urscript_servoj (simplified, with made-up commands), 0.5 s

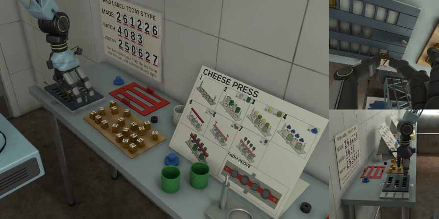R joints -58 35 -23 120 20 31 101, 498 330 71, 1 -6 -100, 16 -99 6, 13, tips 0 -19 175, 30 98 175, 0 17 178, -30 94 176. Torso joints 498. Camera -25 -728 735, 59 58 -56, 71 -71 1
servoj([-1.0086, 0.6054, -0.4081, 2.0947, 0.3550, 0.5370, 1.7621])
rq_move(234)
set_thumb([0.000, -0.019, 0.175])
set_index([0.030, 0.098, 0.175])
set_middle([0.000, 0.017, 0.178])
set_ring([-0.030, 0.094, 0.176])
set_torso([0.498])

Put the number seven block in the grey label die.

servoj([-0.9972, 0.6394, -0.3976, 2.0918, 0.3860, 0.5116, 1.7791])
rq_move(255)
set_thumb([0.000, 0.001, 0.166])
set_middle([0.000, -0.014, 0.163])
